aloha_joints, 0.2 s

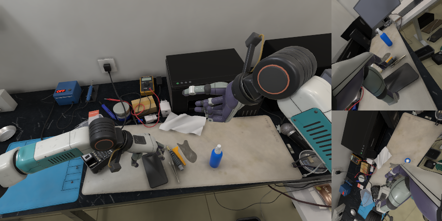R joints 83 83 -47 111 107 -81 132, 497 -310 342, 40 85 -34, 21 -45 -87, 69, tips 15 6 122, 24 89 123, 6 89 123, -8 31 79, -18 32 70. L joints 81 14 -82 95 73 -58 2, 487 -162 78, 0 -1 -100, -22 97 -1, 80, tips 15 2 122, 24 -94 122, 6 -94 123, -9 -32 78, -18 -32 70. Torso joints 296. Camera 155 -217 687, 68 -3 -74, -11 -99 -5
[1.409, 0.244, -1.423, 1.650, 1.273, -1.012, 0.032, 0.86, 0.015, 0.002, 0.122, 0.024, -0.094, 0.122, 0.006, -0.094, 0.123, -0.009, -0.032, 0.078, -0.018, -0.032, 0.070, 1.448, 1.447, -0.824, 1.935, 1.873, -1.408, 2.300, 0.74, 0.015, 0.006, 0.122, 0.024, 0.089, 0.123, 0.006, 0.089, 0.123, -0.008, 0.031, 0.079, -0.018, 0.032, 0.070, 0.296]

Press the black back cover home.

[1.478, 0.301, -1.381, 1.714, 1.354, -1.066, 0.038, 1.00, 0.015, 0.009, 0.122, 0.024, -0.103, 0.119, 0.006, -0.104, 0.123, -0.009, -0.032, 0.077, -0.017, -0.032, 0.070, 1.448, 1.447, -0.825, 1.936, 1.872, -1.407, 2.301, 0.74, 0.015, 0.006, 0.122, 0.024, 0.089, 0.122, 0.006, 0.089, 0.123, -0.009, 0.031, 0.077, -0.018, 0.033, 0.071, 0.296]
